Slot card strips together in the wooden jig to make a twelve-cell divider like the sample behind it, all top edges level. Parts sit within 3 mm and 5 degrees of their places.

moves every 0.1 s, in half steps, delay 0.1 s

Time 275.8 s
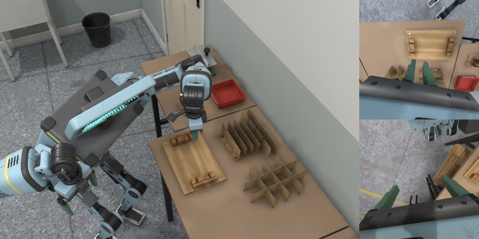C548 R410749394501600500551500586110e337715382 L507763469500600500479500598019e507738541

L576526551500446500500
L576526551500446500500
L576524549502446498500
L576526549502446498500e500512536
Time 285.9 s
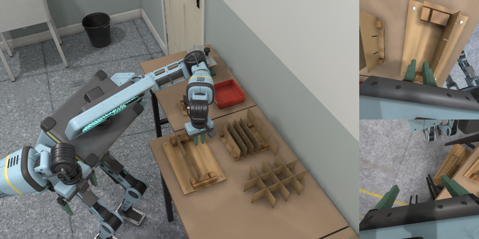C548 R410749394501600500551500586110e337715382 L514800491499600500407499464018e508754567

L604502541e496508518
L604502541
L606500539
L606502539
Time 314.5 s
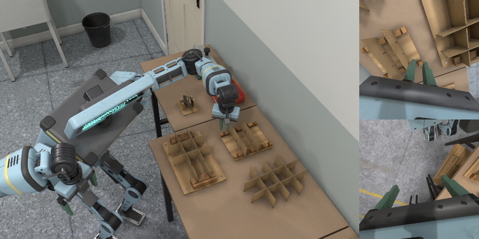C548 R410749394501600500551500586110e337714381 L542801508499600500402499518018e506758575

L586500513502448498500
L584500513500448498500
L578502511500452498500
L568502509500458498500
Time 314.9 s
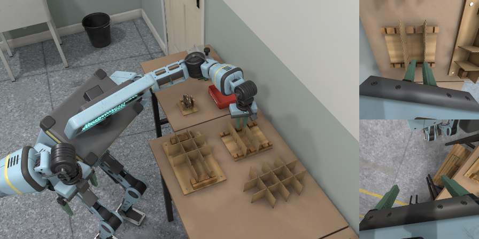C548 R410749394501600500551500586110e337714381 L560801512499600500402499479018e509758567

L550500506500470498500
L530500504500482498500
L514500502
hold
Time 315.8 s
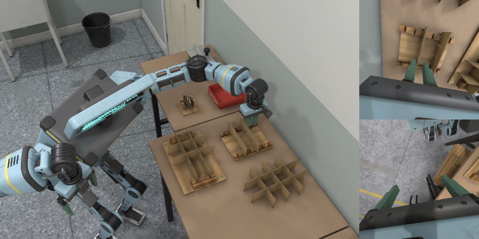C548 R410749394501600500551500586110e337714381 L567801513500600500407500464018e510758562

L500540500
L500554500
L500564500
L500566500
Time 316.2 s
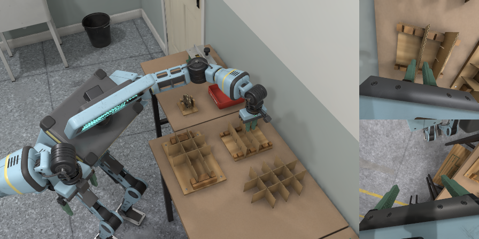C548 R410749394501600500551500586110e337714381 L567812513500600500407500464018e511763564

L500554500e502514502
L500538500
L500522498
L500516500
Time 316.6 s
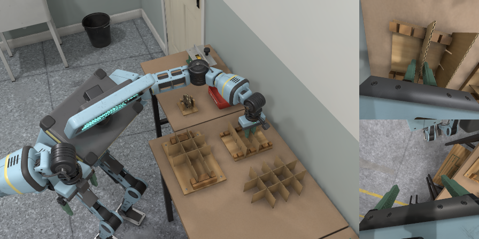C548 R410749394501600500551500586110e337714381 L567821513499600500407500464018e511765564

hold
hold
L500500500500500500482
hold
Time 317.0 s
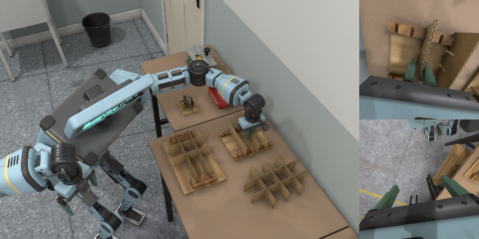C548 R410749394501600500551500586110e337714381 L567822513500600500407500464015e511766564

hold
hold
hold
hold
L500488500
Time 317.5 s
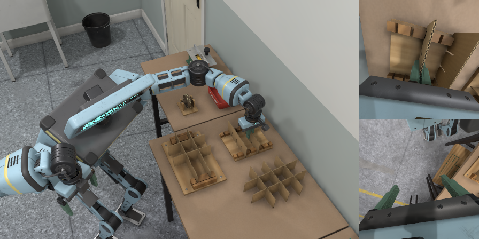C548 R410749394501600500551500586110e337714381 L567822513499600500407500464003e511766564

L498472500
L498446500
L496426498500502500500
L482416486500514500500
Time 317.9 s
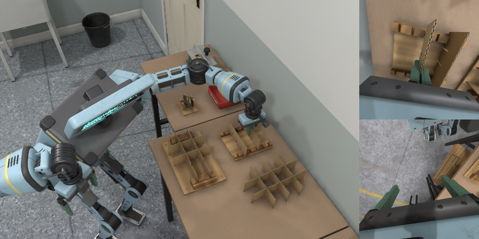C548 R410749394501600500551500586110e337714381 L567811513500600500406500465003e511762564

L462422472500528500500
L442444460500542500500
L430468453500550500500
L426488449500554502500e498488498
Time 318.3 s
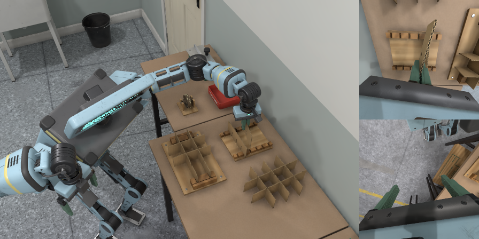C548 R410749394500600500551500586110e337714381 L556799505500600500400500493003e510757565

L426496447500554502500
L426498449500554500500
L424500449500554500500
L424502449500554502500
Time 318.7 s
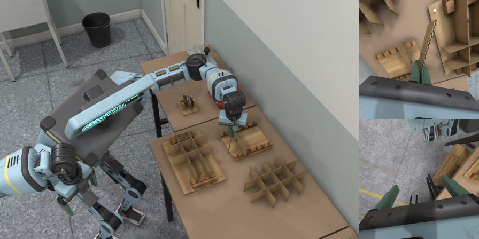C548 R410749394501600500551500586110e337714381 L539798493500600500406500533003e510756563

L426500449500554502500
L426500447500554500500
L426500447500554500500e504488468
L426500449500554502500
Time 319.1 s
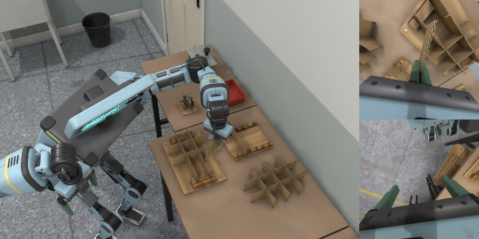C548 R410749394500600500551500586110e337714381 L523799481500600500427500569003e511755556

L428500451500554502500
L432508455500550500500
L440512459500542500500
L460516472500528502500
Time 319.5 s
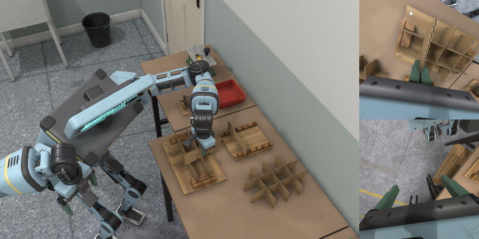C548 R410749394500600500551500586110e337714381 L510799472500600501454500589003e512754549

L478518484500516502500
hold
hold
hold
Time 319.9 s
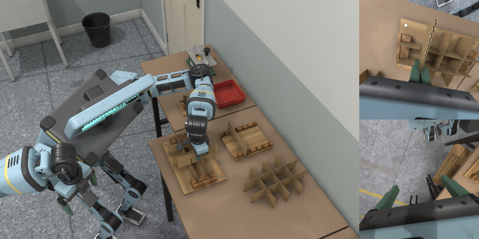C548 R410749394500600500551500586110e337714381 L506802469499600501464499593003e513755545

L500500500
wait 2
L500510500
L500522500498500498500
L500530502
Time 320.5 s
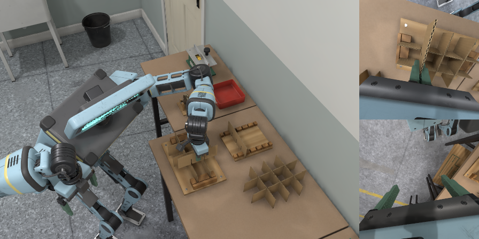C548 R410749394501600500551500586110e337714381 L506804469500600500464500593003e513757545

L502534500500500500500
L500536500e502512500
L500538500e502512498
L500538500e502512502
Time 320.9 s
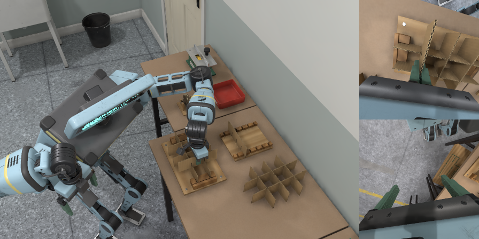C548 R410749394501600500551500586110e337714381 L506810469500600500464500593003e513759545

L500540500
L500540500
L500538500
L500534500
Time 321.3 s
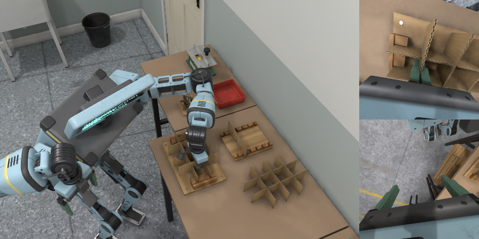C548 R410749394501600500551500586110e337714381 L506819469500600500464500593003e514762545

L500528500
L500518500
hold
hold
hold
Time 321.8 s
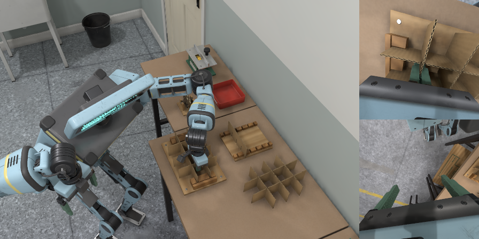C548 R410749394501600500551500586110e337714381 L506822469500600500464500593003e514764545

hold
L500506500500500500516
L500502500
hold
hold
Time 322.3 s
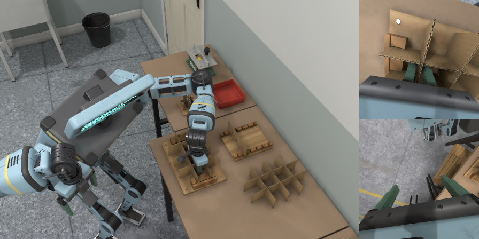C548 R410749394500600500551500586110e337714381 L506823469500600500464500593019e514765545

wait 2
L502486500
L500468500
L500440500
L500416502500500500540
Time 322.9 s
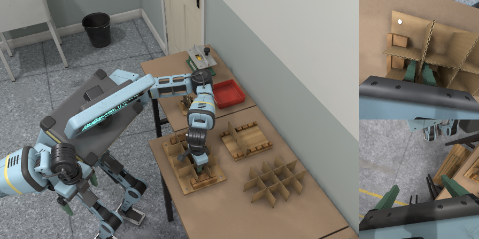C548 R410749394501600500551500586110e337714381 L506818469500600500464500593019e514762546

L506398506500500500540e492452506
L514394514502500500540e490450510
L528402532502500500536e488456526
L544418548
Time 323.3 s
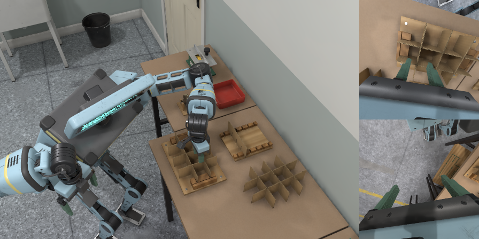C548 R410749394500600500551500586110e337714381 L508796472500600500464500593056e512752548

L554436558
L556458558
L544474546
L528486528500500500500
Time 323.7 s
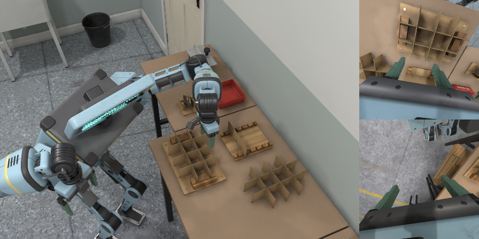C548 R410749394501600500551500586110e337714381 L519784484500600500464500593070e510750557

L512494512
L504498504
hold
hold
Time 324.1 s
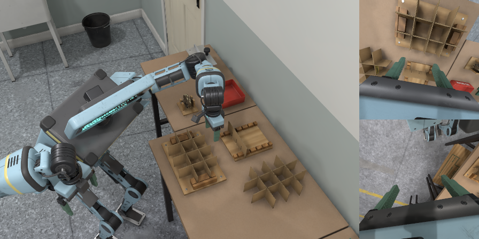C548 R410749394501600500551500586110e337714381 L522782486500600500464500593070e510750558

hold
hold
hold
hold
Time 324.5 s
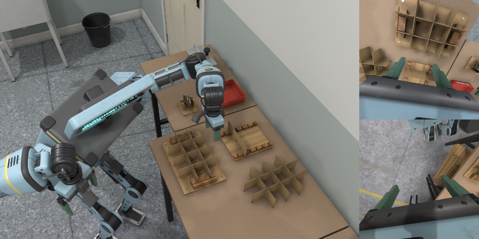C548 R410749394501600500551500586110e337714381 L522782486500600500464500593070e510750558

hold
hold
hold
hold
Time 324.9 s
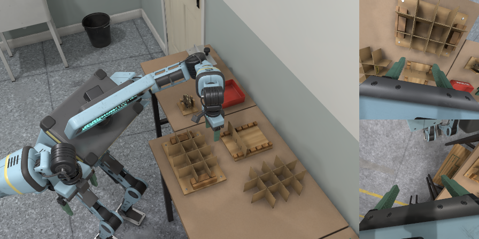C548 R410749394501600500551500586110e337714381 L522782486500600500464500593070e510750558

done
